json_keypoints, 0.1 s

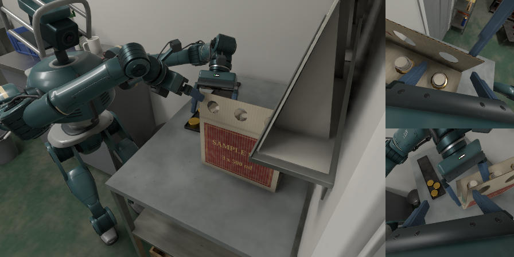R 490 170 281, -2 71 -71, 100 4 1, 105. L 559 206 218, 32 -63 -71, -90 -44 -1, 105. Base. Camera 983 -248 656, -59 52 -63, 70 72 -6
{"right": {"points": [492.1, 85.7, 365.7, 427.4, 168.2, 280.2, 552.4, 172.6, 281.3]}, "left": {"points": [520.9, 281.8, 303.2, 502.9, 178.3, 217.8, 615.1, 233.8, 218.7]}, "base": [0.0, 0.0, 0.000]}

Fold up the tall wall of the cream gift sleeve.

{"right": {"points": [489.8, 95.3, 363.7, 425.1, 177.8, 278.1, 550.0, 182.4, 279.3]}, "left": {"points": [521.2, 281.9, 302.7, 502.9, 178.4, 217.4, 615.2, 233.9, 218.0]}, "base": [0.0, 0.2, 0.000]}
